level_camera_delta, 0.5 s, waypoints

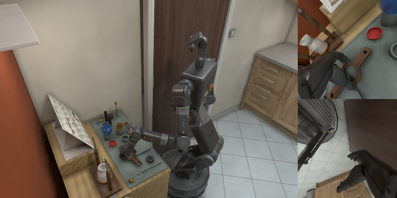R 362 1338 1554, 90 42 -8, -32 80 51, 96, tips 15 -12 123, 21 106 124, 4 106 125, -13 107 122, -28 104 102. L -141 1239 1015, 18 98 12, 90 -21 39, 74, tips 15 7 124, 24 -81 125, 6 -83 125, -10 -40 61, -21 -40 56. Base. Camera 2055, 0 59 80, 100 0 0

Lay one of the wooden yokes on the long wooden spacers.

R500500500500500500500 L486436479499504503485t501471502i499512499m500513497r500499497l500500497
